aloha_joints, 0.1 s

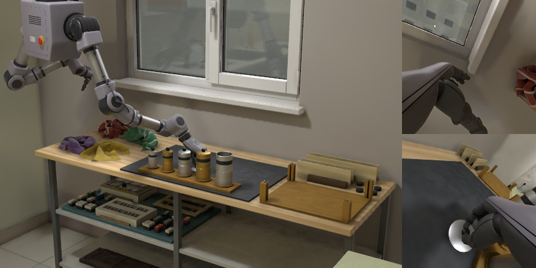R joints 1 23 63 -14 -47 72, 410 -553 41, 1 0 -100, 49 -87 0, 2, tips 14 35 124, 22 60 125, 5 43 70, -11 40 61, -27 38 56. L joints -22 24 139 155 72 -163, 380 337 285, 21 55 -81, -94 -10 -31, 96, tips 15 12 123, 26 -105 124, 5 -106 125, -16 -106 122, -40 -102 103. Torso joints 646. Base. Camera -1298 -2534 970, 63 72 -28, 76 -65 1
[-0.382, 0.417, 2.422, 2.708, 1.259, -2.849, 1.00, 0.015, 0.012, 0.123, 0.026, -0.105, 0.124, 0.005, -0.106, 0.125, -0.016, -0.106, 0.122, -0.040, -0.102, 0.103, 0.012, 0.394, 1.100, -0.243, -0.814, 1.258, 0.02, 0.014, 0.035, 0.124, 0.022, 0.060, 0.125, 0.005, 0.043, 0.070, -0.011, 0.040, 0.061, -0.027, 0.038, 0.056, 0.646, 0.000, 0.000, 0.000]

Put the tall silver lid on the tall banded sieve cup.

[-0.382, 0.416, 2.422, 2.708, 1.259, -2.850, 1.00, 0.015, 0.012, 0.123, 0.026, -0.105, 0.124, 0.005, -0.106, 0.125, -0.016, -0.106, 0.122, -0.040, -0.102, 0.103, -0.013, 0.413, 1.183, -0.212, -0.872, 1.242, 0.00, 0.017, 0.047, 0.120, 0.021, 0.048, 0.120, 0.005, 0.043, 0.067, -0.011, 0.040, 0.058, -0.027, 0.038, 0.054, 0.646, 0.000, 0.000, 0.000]
